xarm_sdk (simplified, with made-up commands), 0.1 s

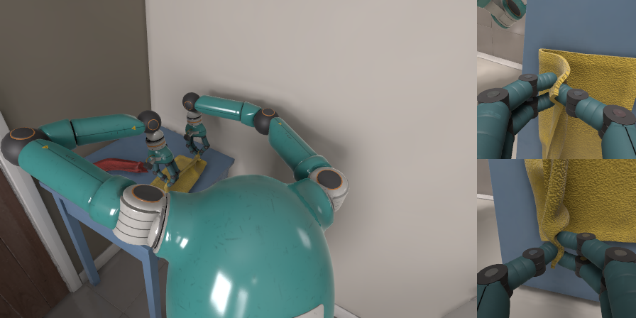R 568 20 874, -7 -17 -98, 56 81 -18, 0, tips 0 -7 143, 12 9 146, -12 7 145. L 383 162 889, -16 -23 -96, 56 78 -28, 0, tips 0 5 143, 12 -7 145, -12 -7 145. Base. Camera -285 204 1530, 73 -32 -60, -28 -95 16
right.set_servo_cartesian([567.8, 19.9, 874.4, -169.7, 2.3, 145.6])
right.set_gripper_position(0)
right.move_thumb(0.0, -7.3, 142.8)
right.move_index(11.5, 8.8, 145.6)
right.move_middle(-11.5, 7.2, 144.8)
left.set_servo_cartesian([383.1, 161.5, 889.5, -163.8, 0.2, 144.4])
left.set_gripper_position(0)
left.move_thumb(0.0, 5.5, 142.7)
left.move_index(11.5, -7.3, 144.8)
left.move_middle(-11.5, -7.2, 145.2)
base.move(0.0, 0.0, 0.0)

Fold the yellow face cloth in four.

right.set_servo_cartesian([570.3, 23.8, 870.3, -170.1, 2.3, 145.6])
right.move_thumb(0.0, 7.5, 135.0)
right.move_index(11.5, -5.2, 139.7)
right.move_middle(-11.5, -4.4, 139.1)
left.set_servo_cartesian([386.4, 167.0, 884.6, -163.8, 0.2, 144.5])
left.move_thumb(0.0, -8.6, 135.0)
left.move_index(11.5, 4.7, 138.9)
left.move_middle(-11.5, 5.7, 139.1)
base.move(-0.1, 0.1, 0.0)
